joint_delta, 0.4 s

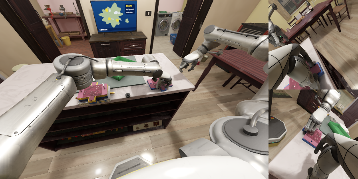R joints 63 92 -64 78 137 -83 -85, 541 -570 77, 0 0 -100, 14 99 0, 28, tips 15 20 122, 17 82 123, 7 47 80, -11 43 71. L joints 97 1 -83 78 94 -39 -4, 495 -364 17, 3 -5 -100, 14 99 -5, 11, tips 17 -32 122, 18 -71 123, 7 -47 80, -11 -44 72. Torso joints 625. Base. Head -19 46. Camera 131 -30 465, 66 -22 -72, -32 -95 0

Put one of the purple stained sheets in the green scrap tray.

R500500500499500499500500t500500500i500500500m500500500r500500500 L498499498499499501500489t500495499i501505498m500500499r500500498 B500500500 E500500
